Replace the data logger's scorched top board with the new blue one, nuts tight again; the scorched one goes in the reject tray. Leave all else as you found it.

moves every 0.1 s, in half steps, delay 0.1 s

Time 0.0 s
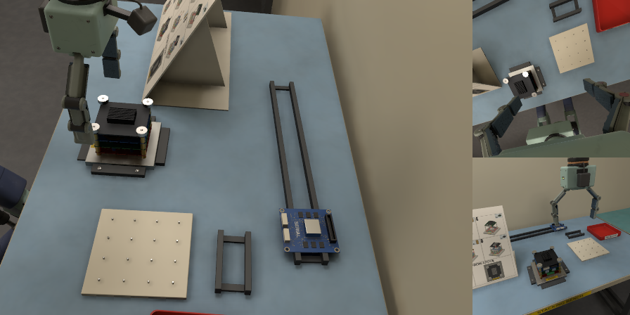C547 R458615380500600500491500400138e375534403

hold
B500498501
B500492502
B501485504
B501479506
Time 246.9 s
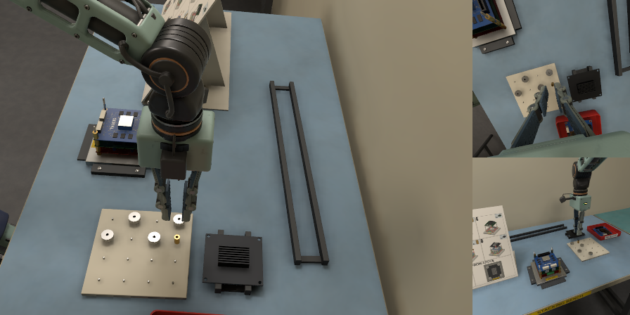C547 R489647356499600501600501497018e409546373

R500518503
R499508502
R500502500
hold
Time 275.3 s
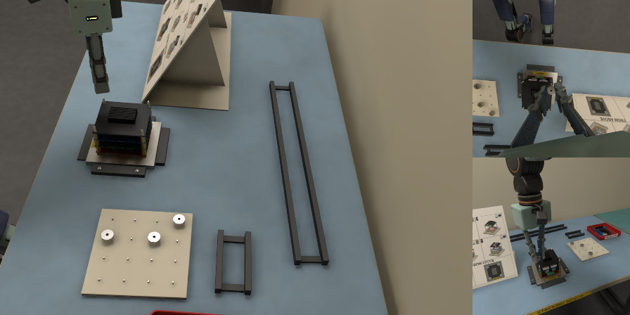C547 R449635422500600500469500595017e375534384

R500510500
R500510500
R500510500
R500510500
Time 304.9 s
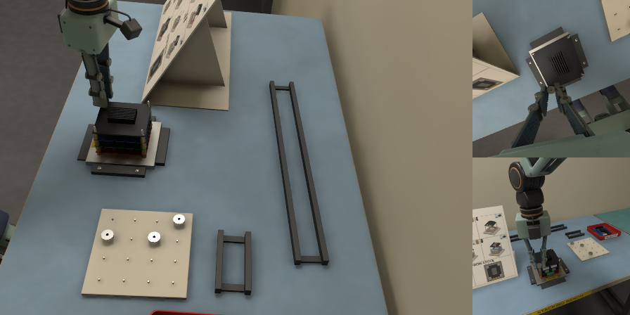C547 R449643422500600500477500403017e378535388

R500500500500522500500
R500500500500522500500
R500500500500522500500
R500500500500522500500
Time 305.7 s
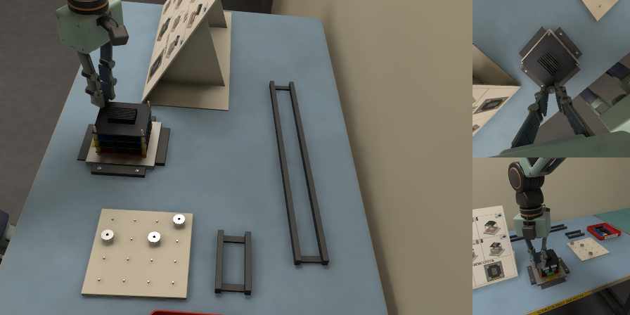C547 R449643422500600500446500416017e378535388

R500500500500522500500
R500500500500522500500
R500500500500522500500
R500500500500522500500
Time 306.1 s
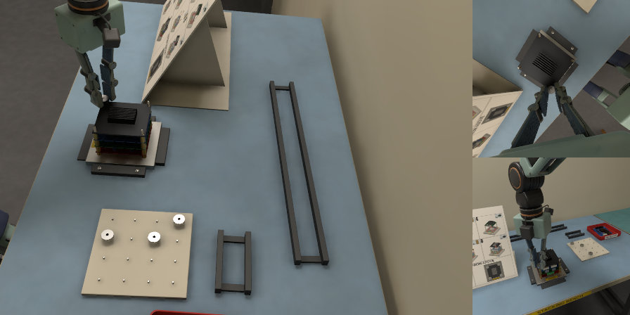C547 R449643422500600500433500425017e378535388

R500500500500522500500
R500500500500522500500
R500500500500522500500
R500500500500522500500
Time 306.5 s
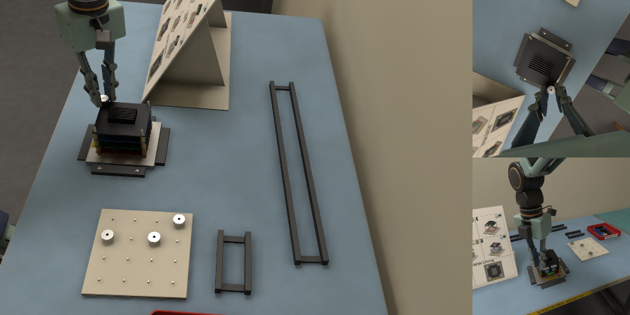C547 R449643422500600500422500437017e378535388

R500500500500522500500
R500500500500522500500
R500500500500522500500
R500500500500522500500
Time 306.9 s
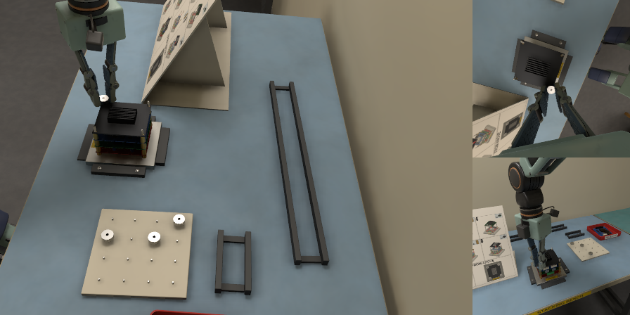C547 R449643422500600500413500451017e378535388

R500500500500522500500
R500500500500522500500
R500500500500522500500
R500500500500496500500
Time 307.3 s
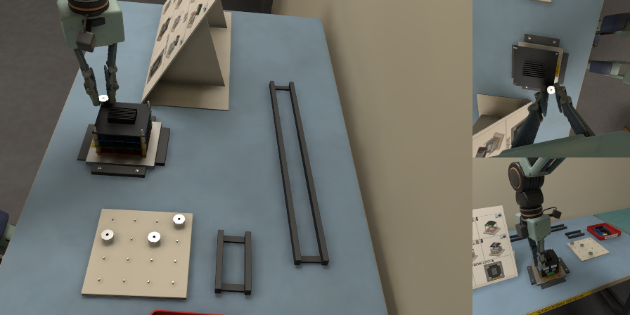C547 R449643422500600500406500465017e378535388

hold
hold
hold
hold
R500500500500500500511
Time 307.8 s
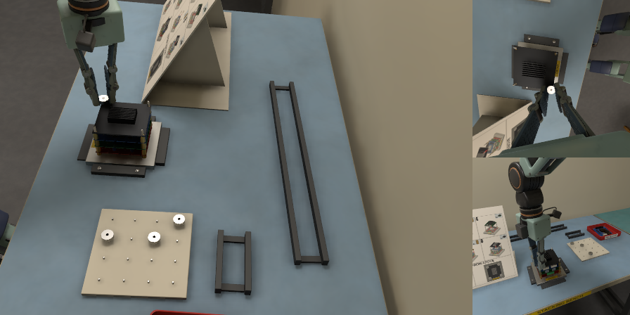C547 R449643422500600500407500464017e378535388

hold
hold
hold
R500498500
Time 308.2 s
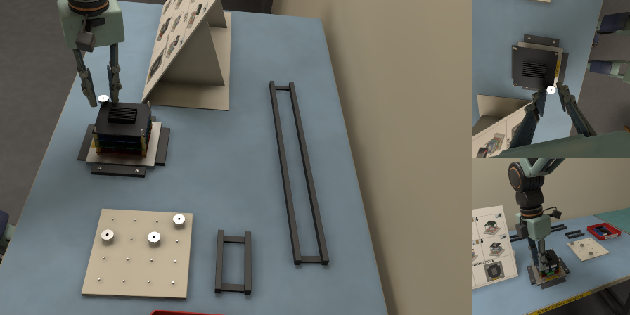C547 R449643422500600500407500464028e378535388

R500484500
R502472497500496500500
R514472478500476500500
R530480458500454500500
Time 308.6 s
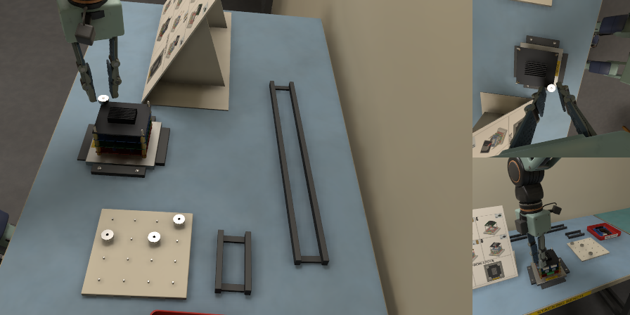C547 R449639421500600500408500460028e376534387

R545488439500432500500
R552498426500418500500
R556502422500412500500
R557500420500410500500
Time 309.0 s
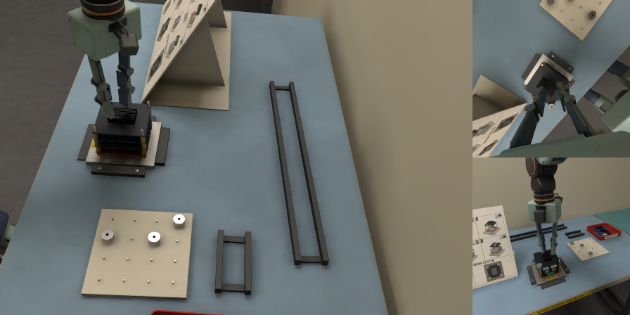C547 R459637407500600500442500419028e379535386

R556500422498412499500
R558500419498410499500
R560500420498408499500
R558502421500408500500
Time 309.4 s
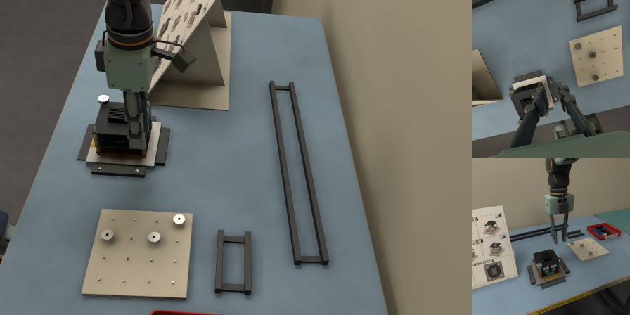C547 R472637389500600500506500400028e388537385

R554502423500412500500
R553504425498410499500
R546516434498412499500
R540532445498422499500
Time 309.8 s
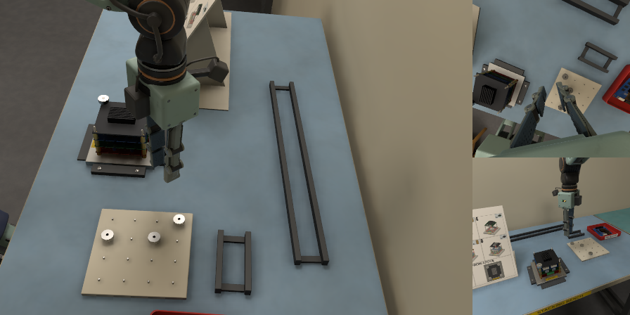C547 R484638372499600500567501426028e399541380

R529552459500452497500
R518564476
R509552489
R502532497
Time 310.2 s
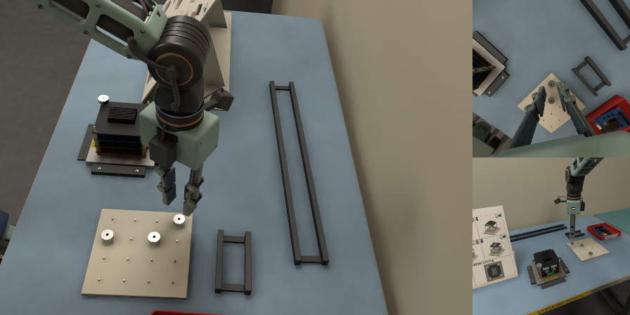C547 R489650364500600500586500449028e408546376

R498516499
R500508500500500500500
hold
R500500500
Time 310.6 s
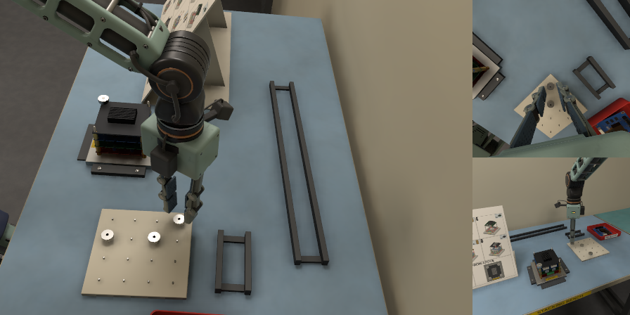C547 R490653364500600500586500449028e410547375

hold
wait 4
R500502500
hold
hold
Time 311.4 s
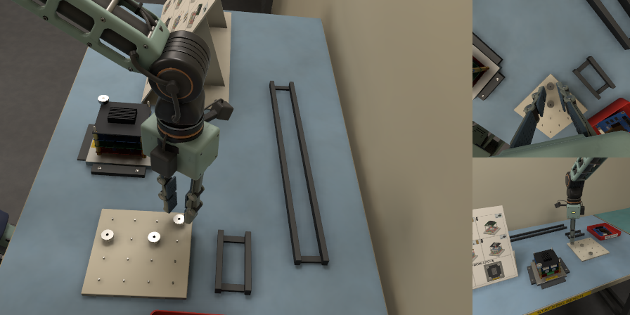C547 R490653364500600500586500449028e410547375

hold
R499514502
R497528500
R497532500
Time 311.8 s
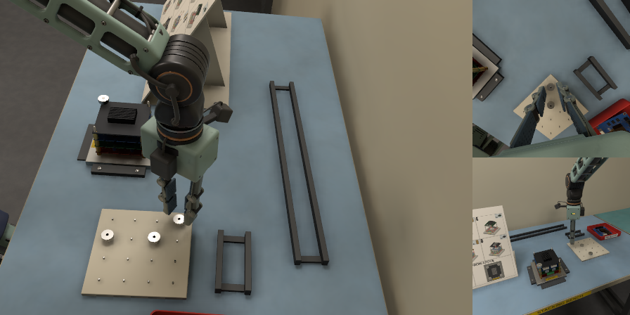C547 R489655364500600500586500449028e411547375

R500524500
R499512502
hold
R500500500
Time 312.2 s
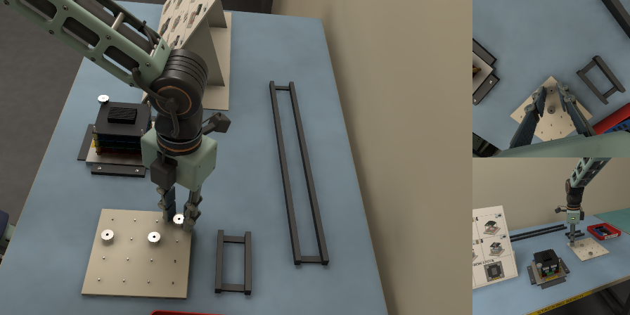C547 R489660364500600500586500449028e412549375

R501500498500500500481
hold
R500500500
hold
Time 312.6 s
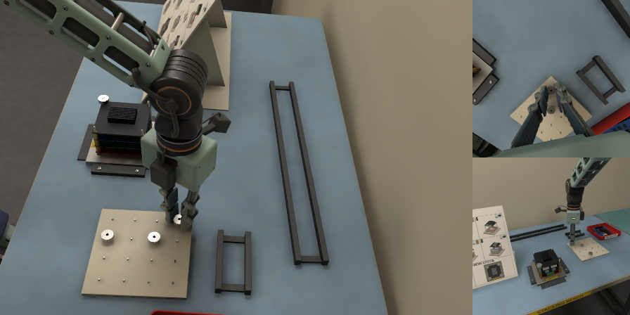C547 R489660364500600500586500449018e412549375

hold
hold
hold
hold
R500486500
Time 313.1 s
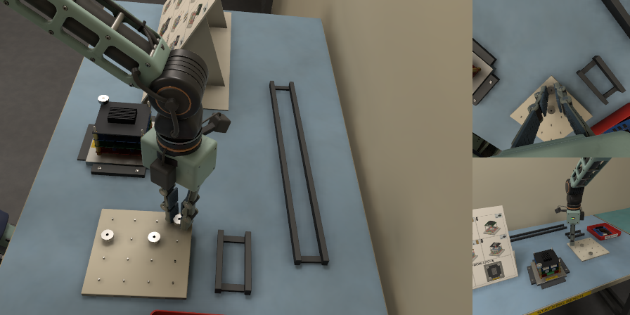C547 R489660364500600500586500449017e412549375

R500470500
R500446500
R499426502
R496410505
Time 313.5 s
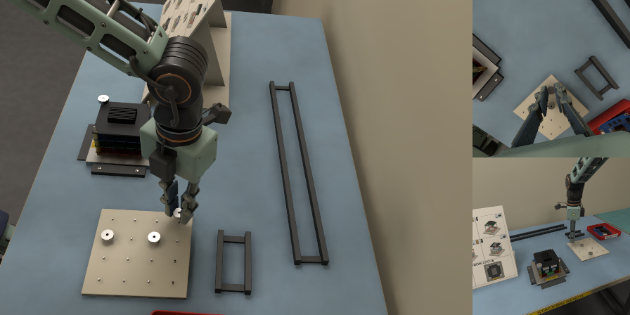C547 R489653364500600500586500449017e410547375

R493408512499494502500
R489428524499464502500
R482460537500432500500
R476482544502412501500
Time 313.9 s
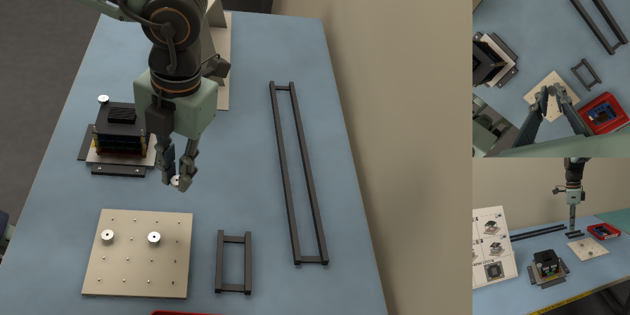C547 R488635367500600500591500459017e403543376

R472492549502404501500
R472498552500404500500
R471500554500406500500e476490512
R470500555500404500500
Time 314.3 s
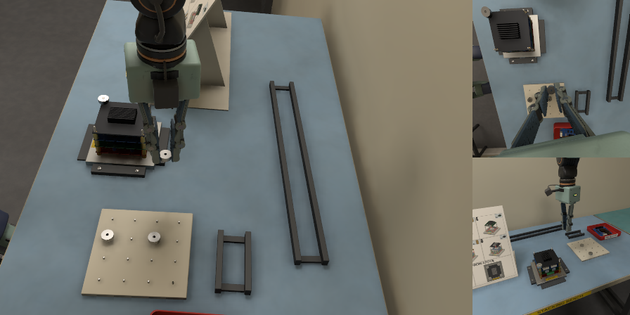C547 R482632378500600500596500528017e397540376

R472500556500404500500
R472500556502402501500
R471500554500406503500
R472500549500410500500
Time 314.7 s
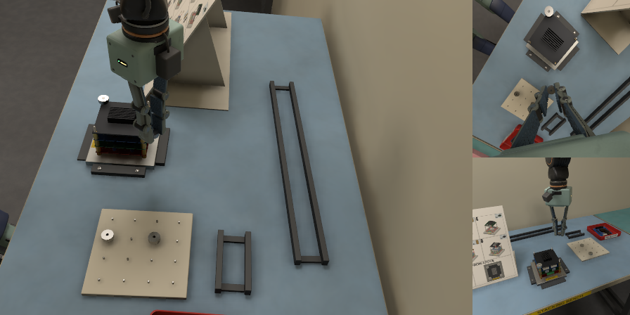C547 R475632390500600500552500585017e392538378

R474500546500418500500
R483502532502440501500
R491504518502464501500
R497502508502484501500
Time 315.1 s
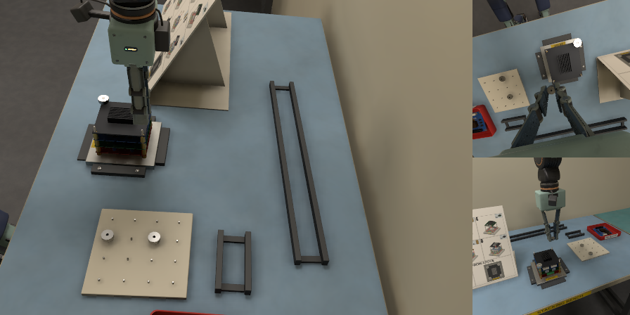C547 R470632400500600500495500600017e389537379

R499500504500496500500
hold
R499500502
hold
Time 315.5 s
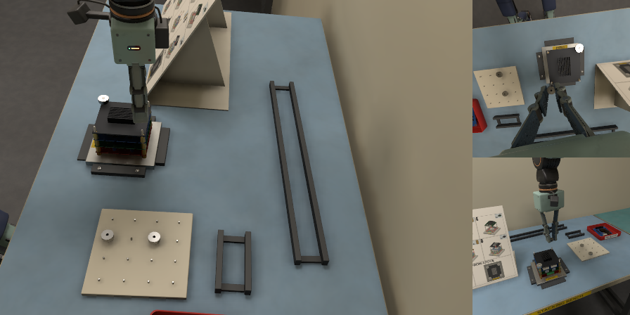C547 R470633401500600500488500599017e389537379

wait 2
R500502500
R500504500
R500508500
R500510500
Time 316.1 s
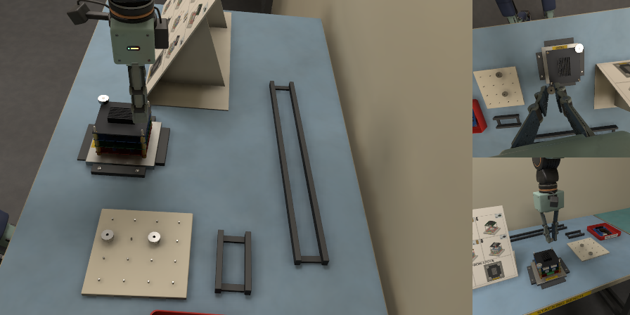C547 R470633401500600500488500599017e389537379

R500510500
R500510500
R500510500
R500510500
